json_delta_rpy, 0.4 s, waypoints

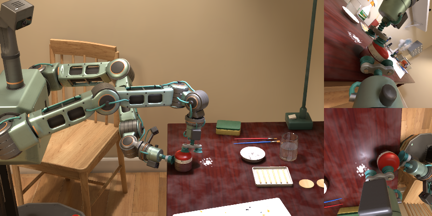R 694 -161 53, -10 -23 -97, -98 -16 14, 0. L 634 -179 30, 87 -49 -2, -40 -72 56, 0. Camera 639 -1799 1094, -2 88 -46, 100 1 -3

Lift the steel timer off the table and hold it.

{"right": {"position": {"x": 1.6, "y": 0.4, "z": 0.0}, "rotation": {"roll": 0.4, "pitch": -1.1, "yaw": 0.3}}, "left": {"position": {"x": -3.7, "y": -4.4, "z": -1.0}, "rotation": {"roll": -0.1, "pitch": -0.2, "yaw": -0.2}}}
